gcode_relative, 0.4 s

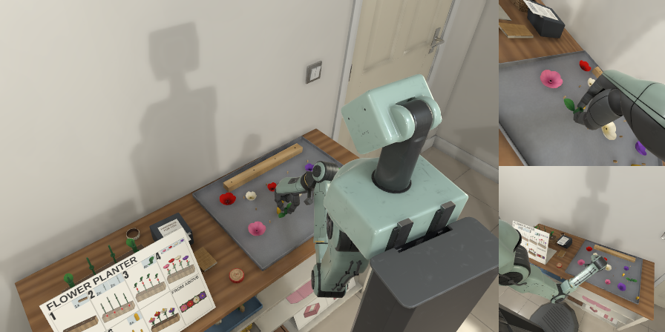R 533 -95 74, 0 0 -100, 82 57 0, 1, tips 20 42 149, 21 71 150, 8 53 83, -13 49 74. Base. Camera -337 438 1215, 68 -30 -67, -41 -91 -1

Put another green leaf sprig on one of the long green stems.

G91 G1 X8.3 Y78.9 Z28.5 A0.3 B0.0 C6.1 S0.0
